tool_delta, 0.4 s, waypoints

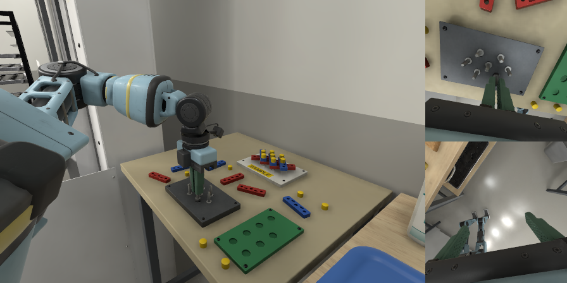R 102 92 -374, 0 100 0, 1 0 -100, 110. L -45 333 528, -1 100 0, 59 0 -81, 6. Base. Camera 388, -1 36 93, 100 2 0

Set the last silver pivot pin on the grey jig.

R500500500 L500500508500500500494
